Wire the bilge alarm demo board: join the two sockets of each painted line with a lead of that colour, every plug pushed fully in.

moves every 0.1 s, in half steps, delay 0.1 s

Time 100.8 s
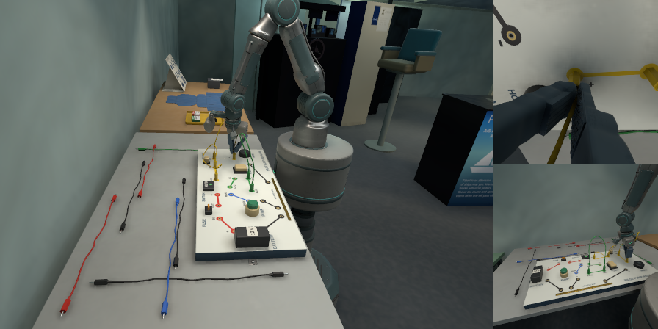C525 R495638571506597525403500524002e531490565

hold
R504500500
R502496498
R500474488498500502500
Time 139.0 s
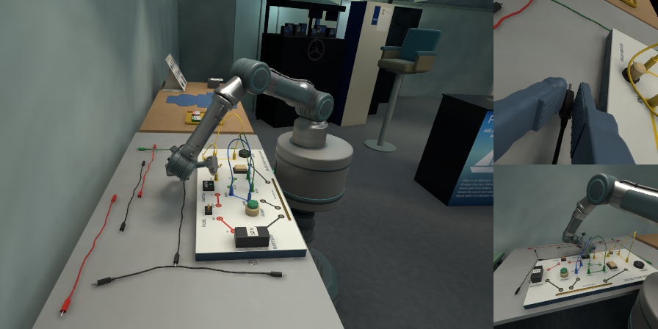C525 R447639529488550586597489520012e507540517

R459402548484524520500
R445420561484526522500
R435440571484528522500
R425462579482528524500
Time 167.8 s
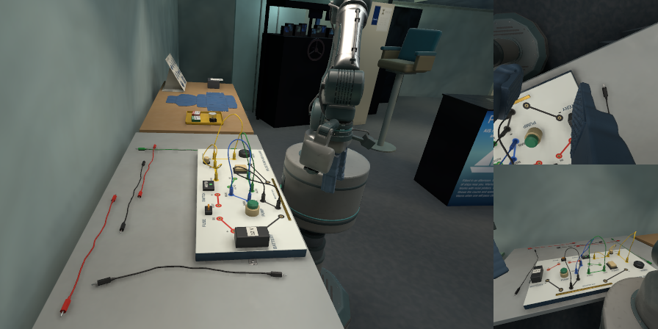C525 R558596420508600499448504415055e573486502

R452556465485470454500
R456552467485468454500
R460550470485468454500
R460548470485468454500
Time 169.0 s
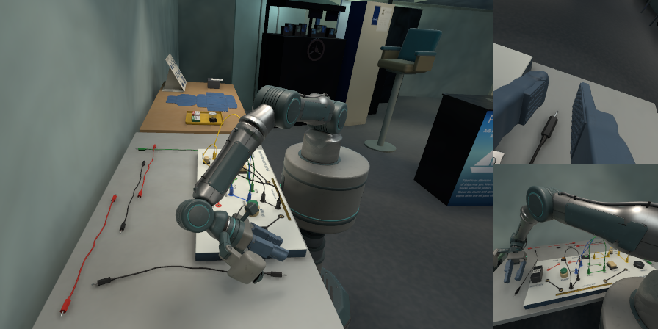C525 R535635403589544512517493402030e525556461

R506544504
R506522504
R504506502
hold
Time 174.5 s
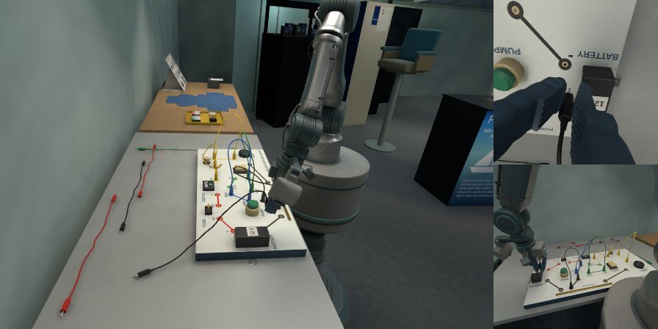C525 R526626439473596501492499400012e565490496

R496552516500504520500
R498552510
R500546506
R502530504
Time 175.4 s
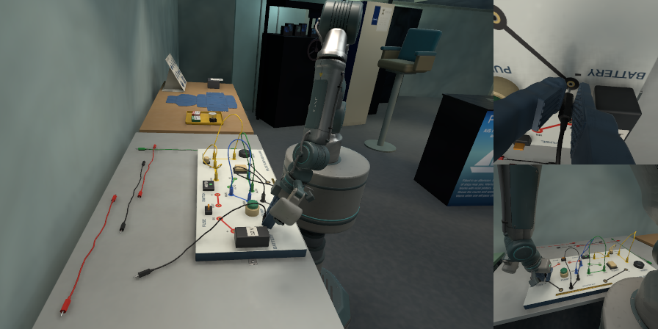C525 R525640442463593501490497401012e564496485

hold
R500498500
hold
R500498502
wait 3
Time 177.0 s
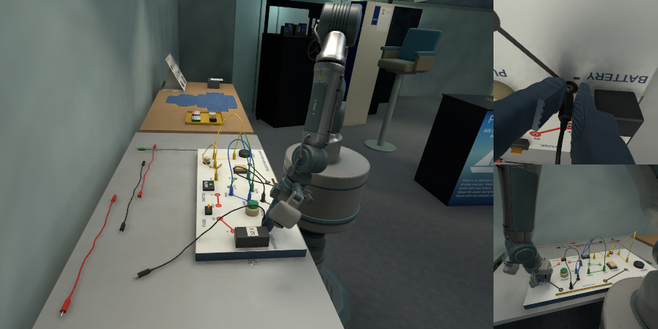C525 R525643442463593501490497401012e564498483

hold
hold
R502504502
R502508502
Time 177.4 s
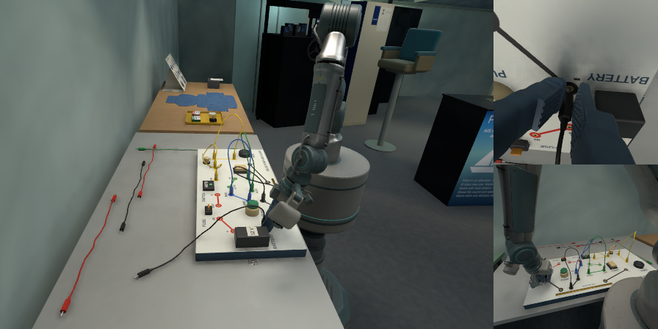C525 R525643442463593501490497401012e564498483

hold
R502500502500500500510
R502498502500500500506
hold
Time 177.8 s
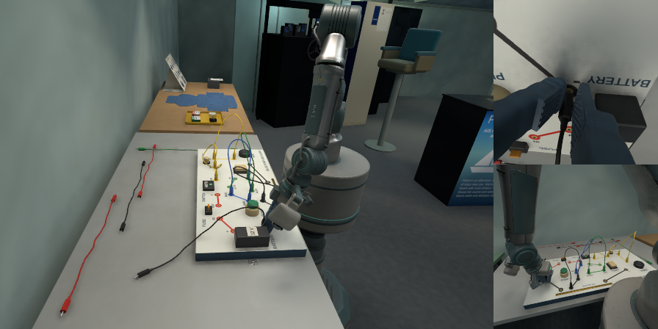C525 R525644442463593501490498401012e563499482

hold
R500494502
R496478502500500494500
R490462502502500490500
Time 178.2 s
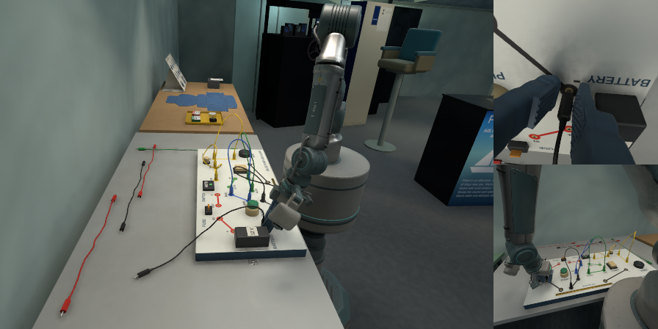C525 R525643442463593502490498401018e563499482

R488456502502500486500
R492462502502500486500
R498478506502500490500
R502494508502500494500
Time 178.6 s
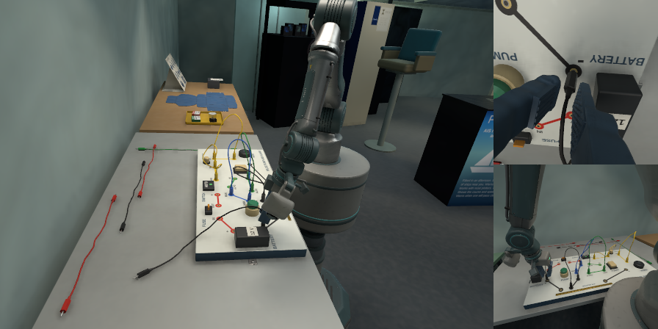C525 R522636442472596503490500401018e562494489

R502502506
hold
hold
R502496502498500500482
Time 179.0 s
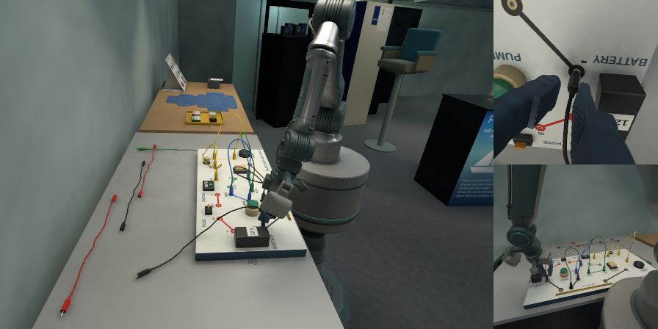C525 R522636443474597504490501401018e561494490

hold
R502498502500500500500
hold
hold
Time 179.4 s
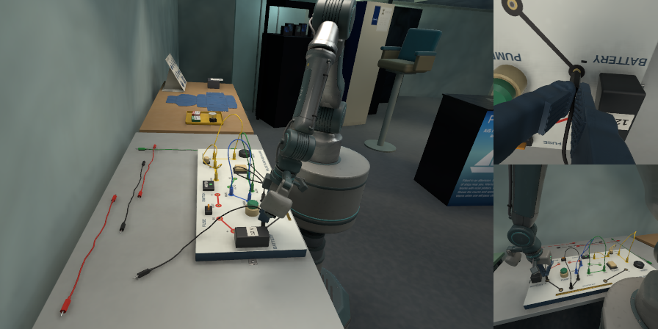C525 R522636443474597503490500401003e561494490

hold
hold
R502504502
R502512502
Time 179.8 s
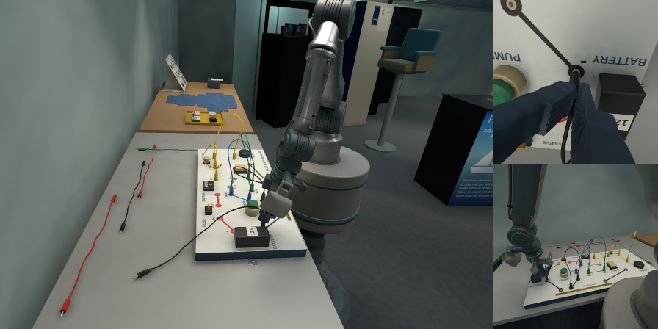C525 R522636443474597503490500401002e561494490

R502516504
R502518504
R502518504
R500516504
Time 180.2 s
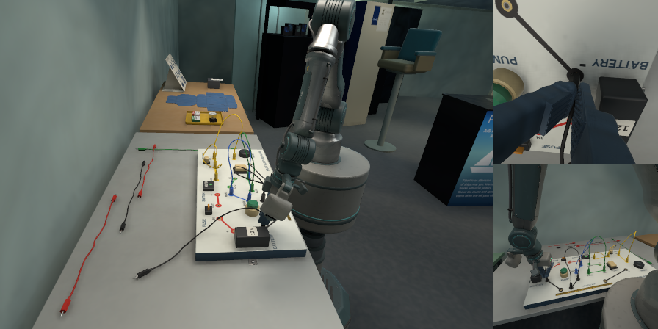C525 R522638443474597503490500401002e560495488

R500516504
R500518504
hold
R500518506
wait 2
R500510506
R502504506502500500518
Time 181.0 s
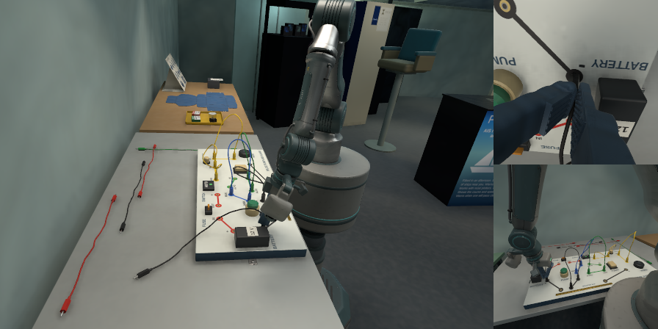C525 R523638443474596503490500401002e560496488

hold
R502504504
hold
R504500502
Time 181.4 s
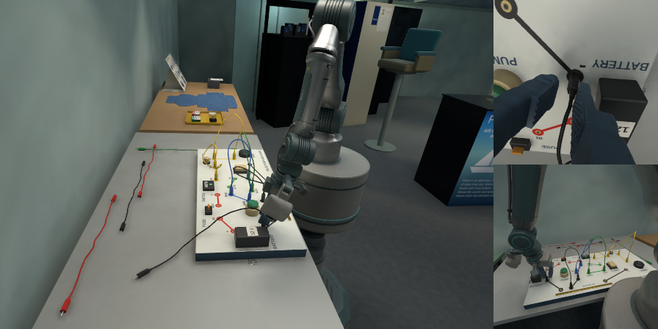C525 R523638443474596503490500401020e560495488

R520482496
R532456490498502500500
R520426484490508498500
R492412478482514492535
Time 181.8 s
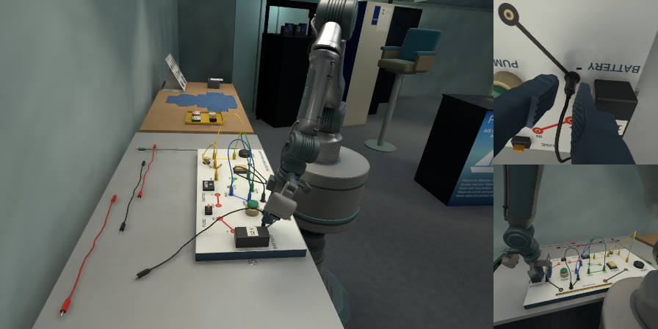C525 R526634442474596503489500401020e563493490

R452422467474524486500
R423442457468532482500
R409464453462536480500
R407478453460538482500
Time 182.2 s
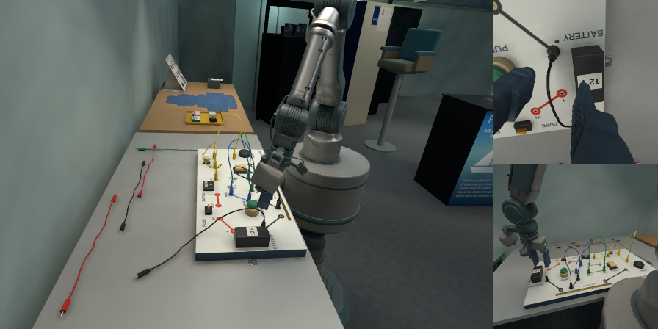C525 R518619435482598490472485405055e562488501

R411488457460538482500
R415494457462538482500
R418494459462536482500
R420494461462536484479
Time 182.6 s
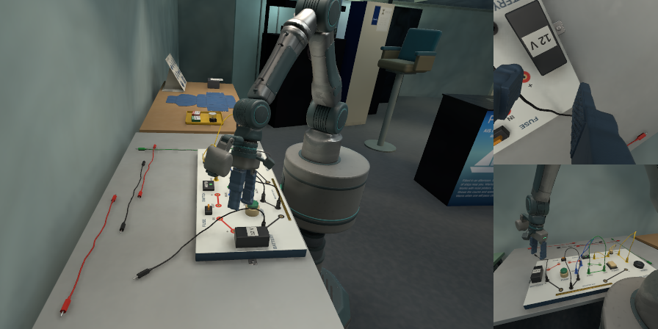C525 R498616425490594466444466424055e550491501

R422494463462536484500
R422496461462536482500
R418496459460536482500
R416496459458538482500
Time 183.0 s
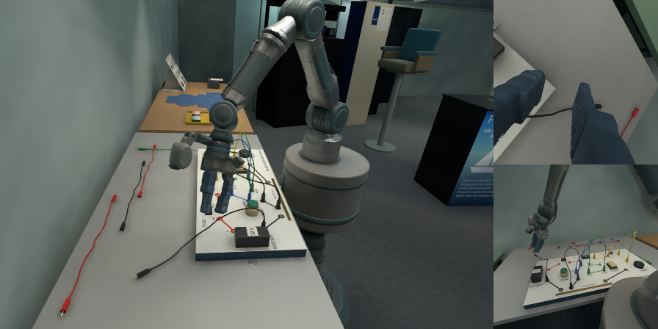C525 R480616417489583445422459453034e539497500

R416502459460538482500
R416512459460538480500
R418526459460538480500
R420540463458538482500
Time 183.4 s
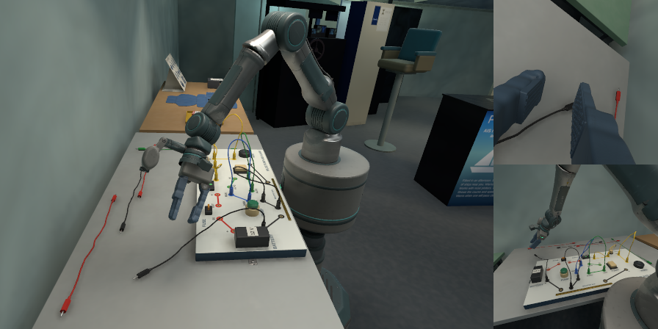C525 R461617408482566427408463489034e527507497

R428562467458538482500
R438580473460538482500
R454586479466534484500
R470584486472528488500
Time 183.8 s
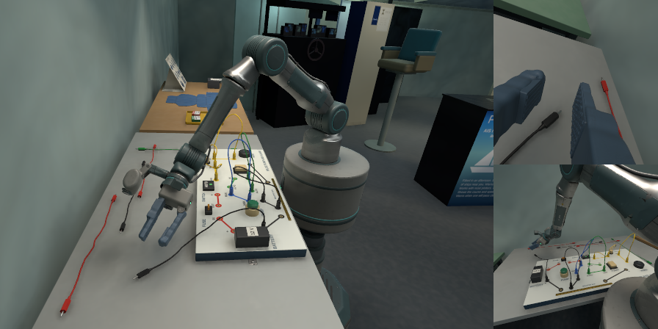C525 R444629401468547418405478524034e514525490

R486570492482516492500
R498552496492506496500
R504526498
R504508500
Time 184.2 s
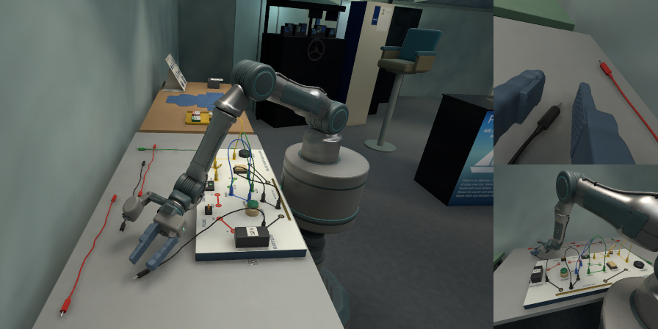C525 R439644399460538417409489539034e509540485

hold
hold
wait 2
R506496500
hold
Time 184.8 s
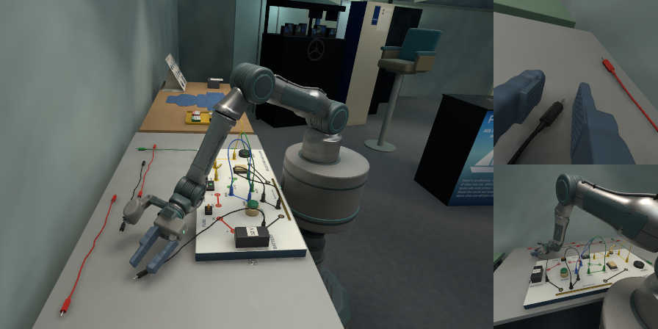C525 R439646398460538417409489539034e508541485

hold
hold
R504504500500496500494
R506512500500494500500
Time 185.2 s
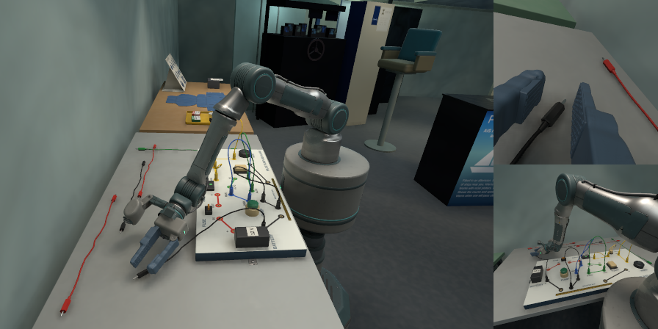C525 R440646398460538417409489539034e508541484

R504516502
R504512502498498502500
R502506500
R502504500
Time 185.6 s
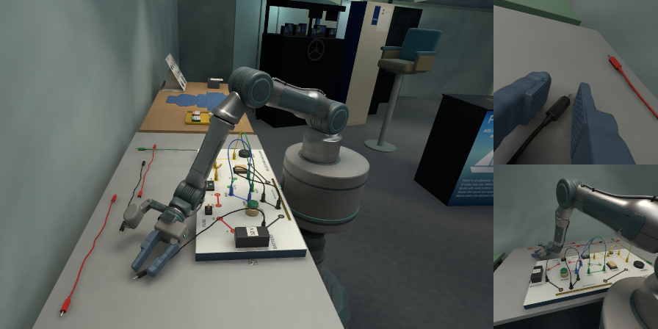C525 R440649398462537415407489536028e507544484

R502502502
R502502502
R502502502
R504502502500500500489
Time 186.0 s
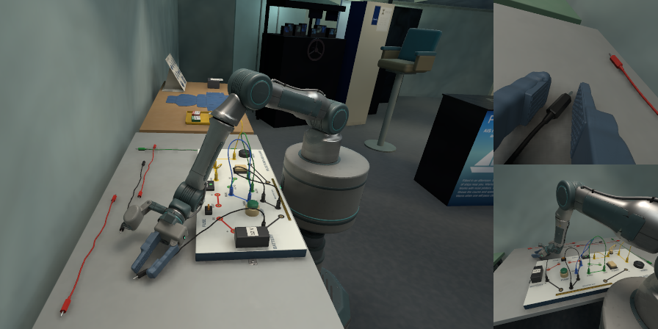C525 R440650398462537415408489536028e507546484

R506504500
R506506500502500500486
R506502500
R506502500
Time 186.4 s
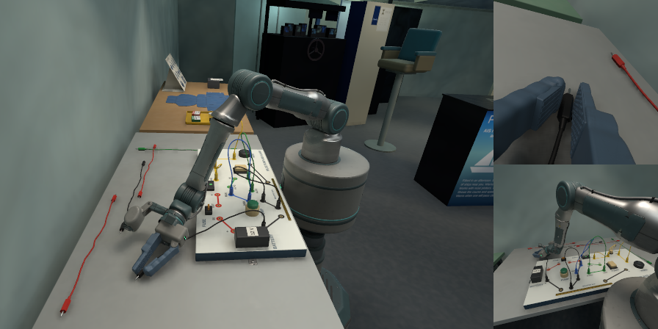C525 R441651398462538415407489536014e507546484

hold
hold
R506502500500500500495
hold
R504502502
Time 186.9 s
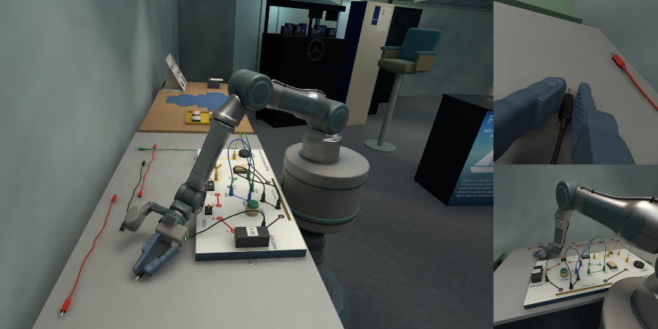C525 R441651398462537415408488536012e507546483

hold
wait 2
R508472504500498500500
R512438506500494498500
R520404510500486496500
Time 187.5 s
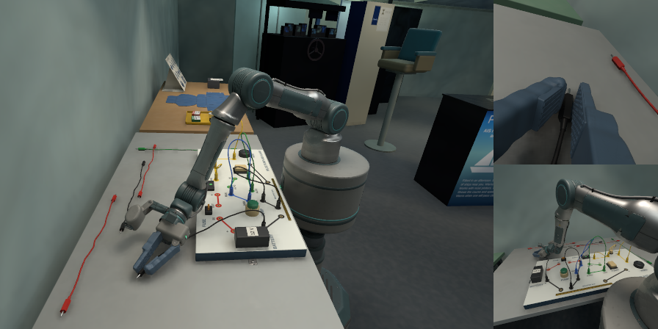C525 R442648398463537415407489536012e507545484

R532392518504476492500
R548392527510472488500
R562400535516470486500
R579418543522470486500
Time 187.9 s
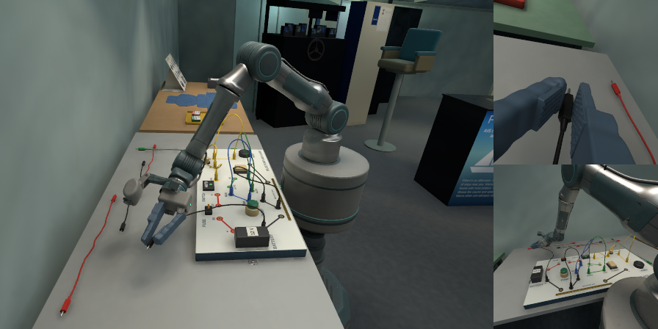C525 R449626402479543412402494520012e512527492

R593440553530470486500
R603462561538472486500
R607480565546472489500
R609496569550474493500
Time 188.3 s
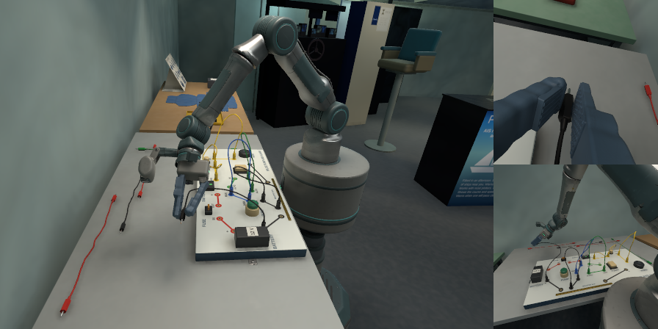C525 R469615413502563422400501499012e523509501

R609504571554474499500
R607506571556476505500
R605504569556476511500
R603502571554476519500
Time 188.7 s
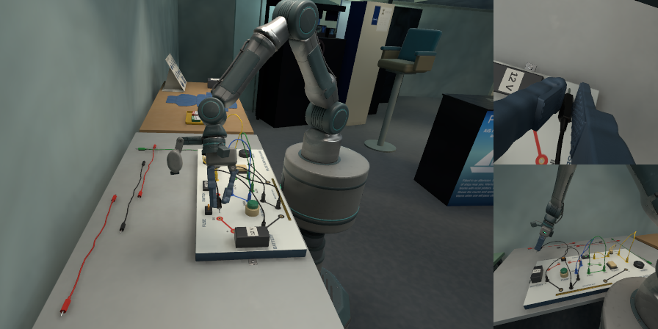C525 R491616428512587452402505483012e536497504

R601502571550474523500
R599500571546472529500
R597502569542470530500
R597506567538468532500
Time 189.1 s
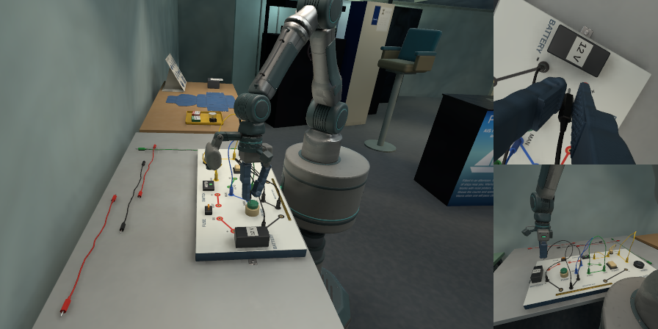C525 R512617442501599486407496464012e553488506

R595514565534464532500
R593530561532460530500
R585548557530458526500
R565568545530462518500
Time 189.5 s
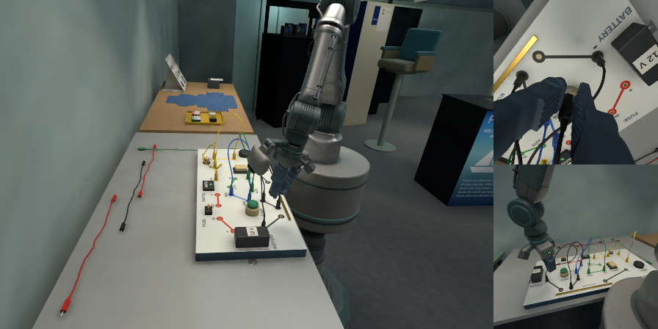C525 R532622455478597507423487438012e568484507

R546580533528470512500
R524574518522484504500
R510556510514494498500
R502532506
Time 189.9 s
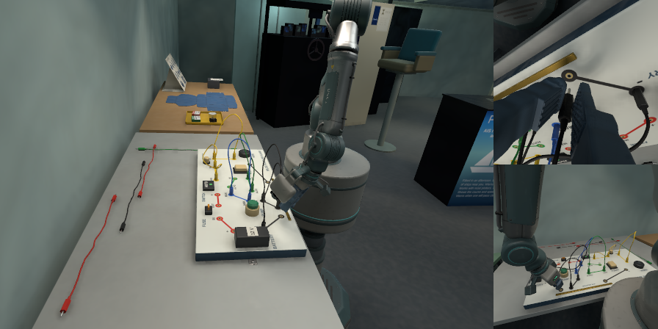C525 R540637461468593520436495423012e571491491

R500514504502500498500
hold
hold
hold
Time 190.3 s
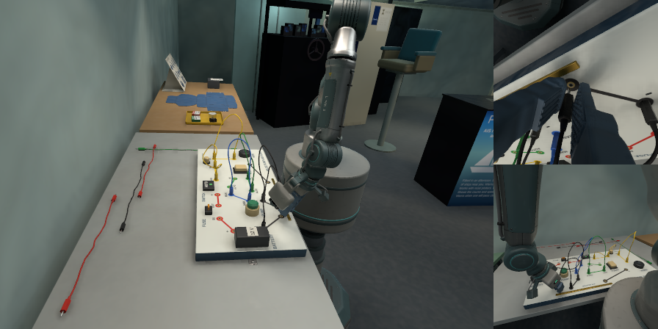C525 R540641462470593522436497423012e570494487

hold
hold
R500498502
hold
R500498502
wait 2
R502500500
R500504500
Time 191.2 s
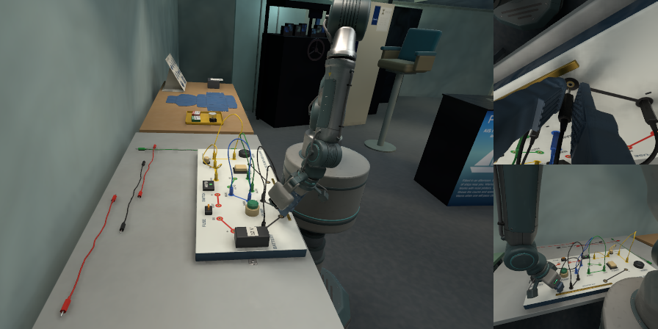C525 R540641462470593522436497423012e570494487

R500506502
R500506502
R502504502
R502504502
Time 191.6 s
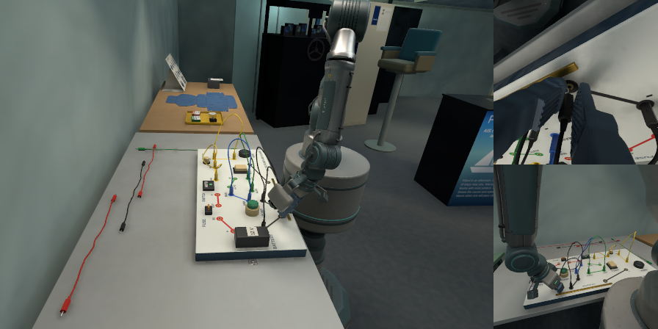C525 R539642461470593522436497423012e569495485

R502502502
hold
hold
hold
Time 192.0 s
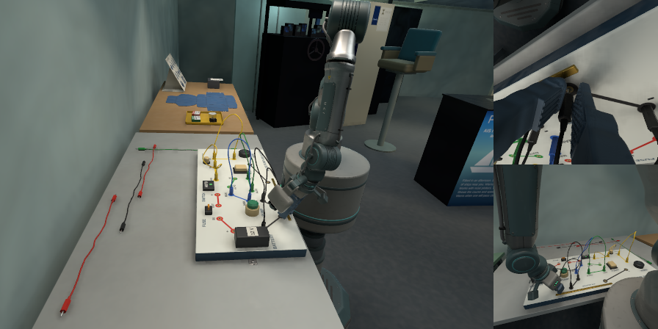C525 R540643462470593522436497423012e569496485

R500504500
R500510500
hold
R500502500500500500510
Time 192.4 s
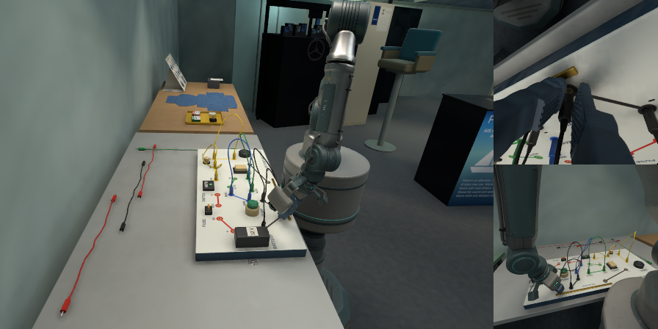C525 R540644461470593522436498423012e569496484

R500500500498500500506
hold
hold
R500494504
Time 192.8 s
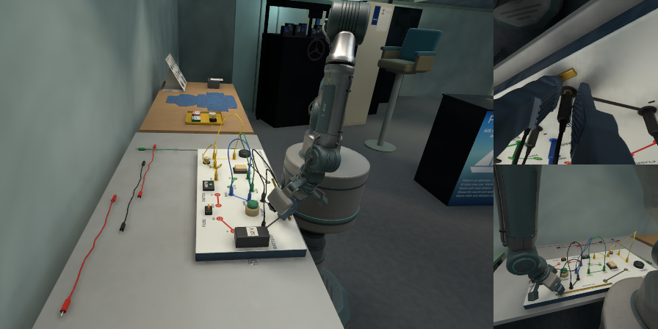C525 R539644461470593522436497423022e569497483

R496476506498500496500
R492460508496498490500
R490454510494498488500
R492460510494500488500
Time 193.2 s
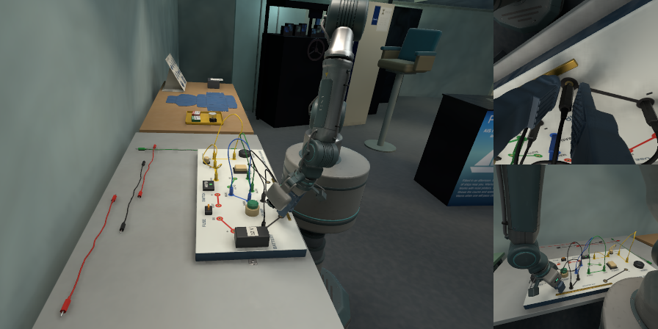C525 R538640462473594520436498423018e568493488

R500478510496500490500
R506496508498500494500
R506502504
hold
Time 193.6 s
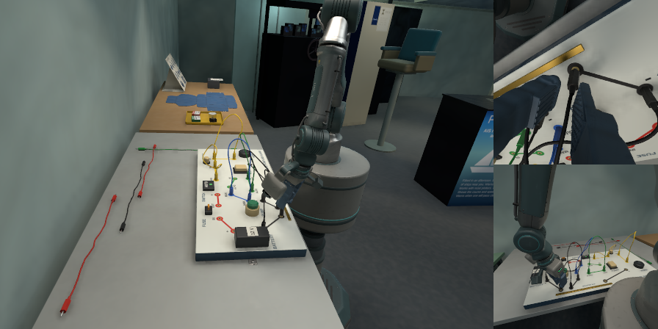C525 R538635464480596517437500423018e567489496

hold
R502498502500500500482
hold
hold
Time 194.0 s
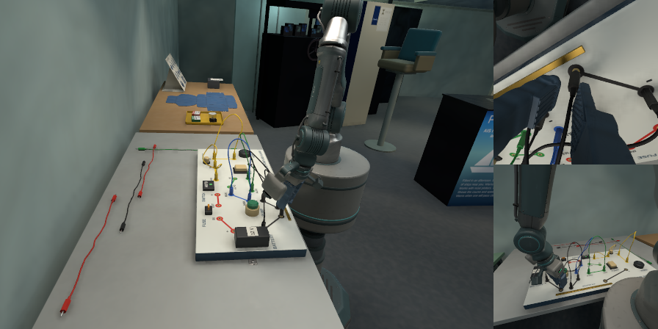C525 R538636464480596517436501423017e567490495

hold
R502498504
R502504504
R502512502
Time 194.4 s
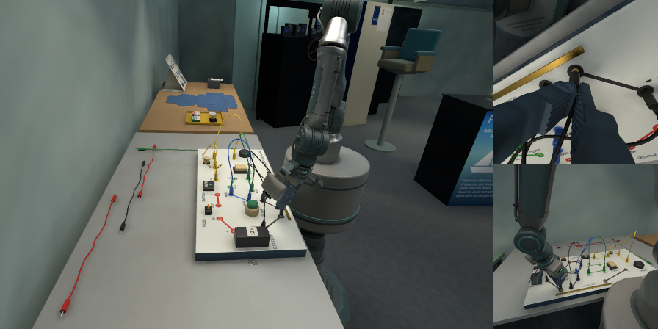C525 R538636464480596517436500423002e567490495

R502516502
R502520504
R502520506
R502522506
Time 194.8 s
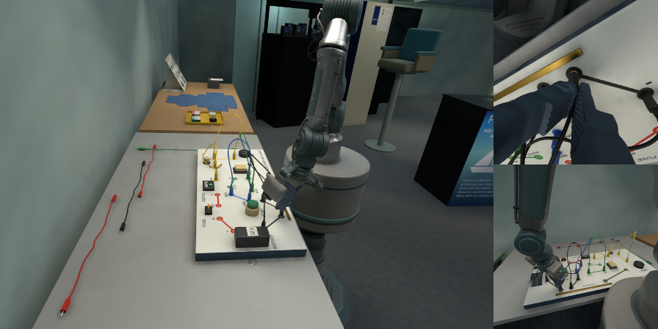C525 R538637463480596517436500423002e566490494

R502520506
R500520506
hold
hold
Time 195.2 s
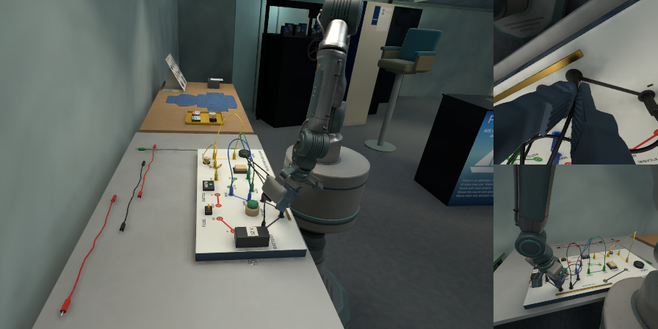C525 R538638463479596517436500423002e566491493

R502510506
R504502504500500498518
R504500504
hold
hold
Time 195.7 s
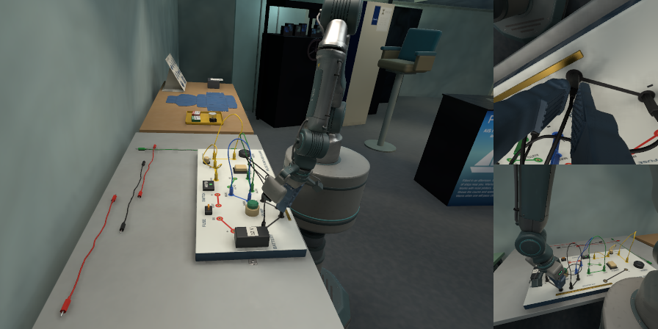C525 R538638463480597517436500423018e566491494

R502496502
R510476494
R522448482496500496500
R536418472490500490500
